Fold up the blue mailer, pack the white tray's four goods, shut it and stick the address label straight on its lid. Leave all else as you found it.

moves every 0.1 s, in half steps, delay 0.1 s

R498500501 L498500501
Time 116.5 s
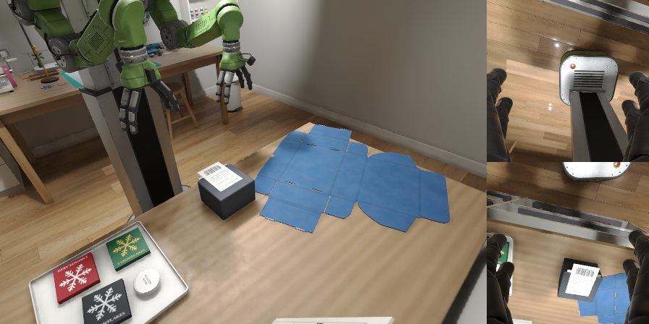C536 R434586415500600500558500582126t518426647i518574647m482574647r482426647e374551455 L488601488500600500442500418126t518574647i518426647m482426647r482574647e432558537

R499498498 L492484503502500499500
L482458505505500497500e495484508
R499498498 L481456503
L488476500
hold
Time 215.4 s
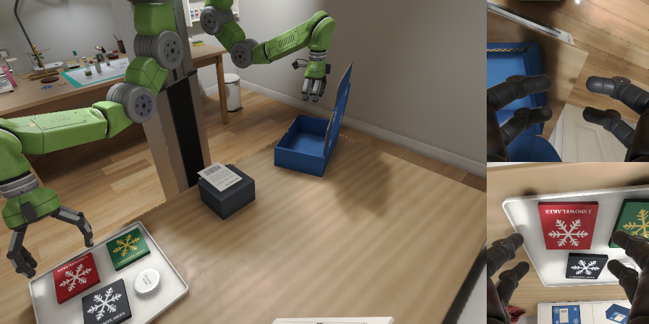C536 R396624335521594473580500560094t519445647i518555647m482555647r482445647e422576418 L562614491501600500549500587033t519524630i518476630m482476630r482524630e500577528

hold
hold
R516526482500502500500e504514489
R531552463
R531558463500502500500
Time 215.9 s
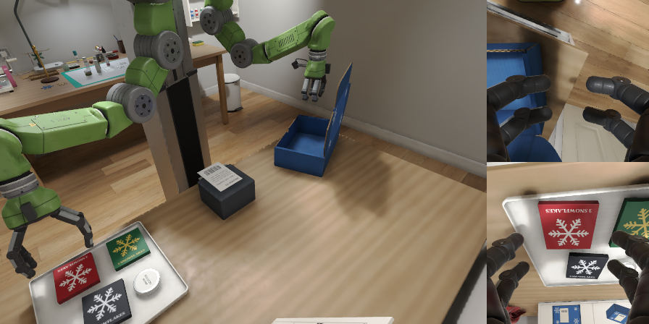C536 R397625334520594473580500560094t519445647i518555647m482555647r482445647e422577417 L562614492501600500549500587033t519524630i518476630m482476630r482524630e500577528

R521546475
R510538489 L499500503
R502528499
R500516504
hold
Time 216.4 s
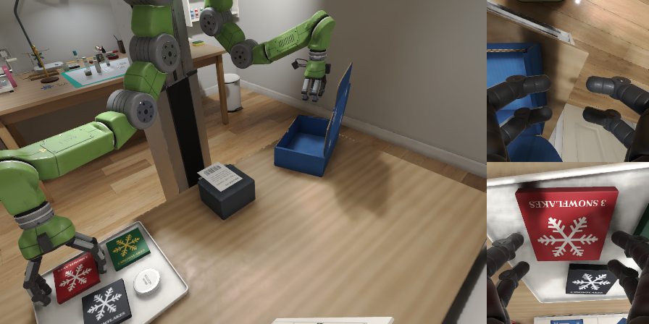C536 R402638328520594473581500559094t519445647i518555646m482555647r482445647e423579414 L562614491500600500549500587033t519524630i518476630m482476630r482524630e500578528

hold
hold
hold
Rt500506500i500493501m500494500r500505500
R501506502t500512498i500488499m500489499r500511499
Rt500510498i500491499m500492499r500508499
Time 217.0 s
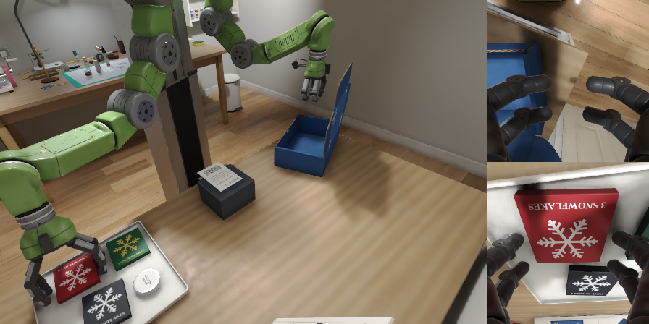C536 R402638328520594473581500559094t519445647i518555646m482555647r482445647e423579414 L562614492501600500549500587033t519524630i518476630m482476630r482524630e500578528

Rt500504501i500491501m500494501r500506501
Rt500507501i500485501m500488500r500512500
Rt500510500i500480500m500484499r500516499
Rm500487499
Rt500513499i500478499m500490499r500510499
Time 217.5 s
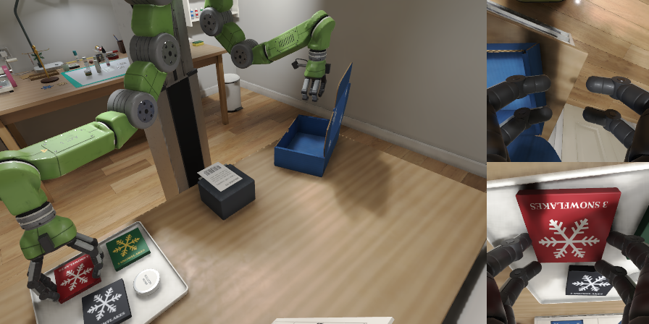C536 R402638328520594473581500559078t518455646i518549646m482536646r482463646e423579414 L562614492500600500549500587033t519524630i518476630m482476630r482524630e500578528

Rt500514499i500476498m500493499r500507499e501508502
hold
hold
hold
R501498502
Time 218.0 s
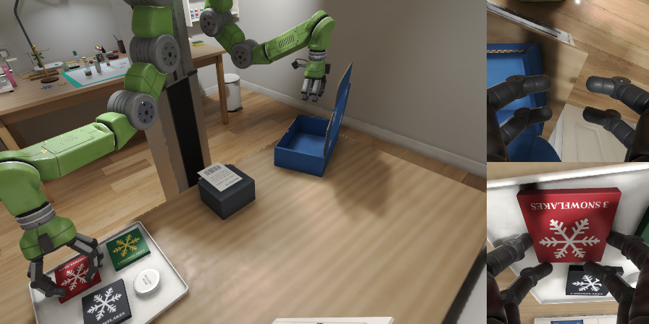C536 R402638328520594473581500559076t518456646i518548646m482526645r482474645e423580414 L562614492500600500549500587033t519524630i518476630m482476630r482524630e500578528

R501484502
R499460503
R499434503
R499436503
R501466502
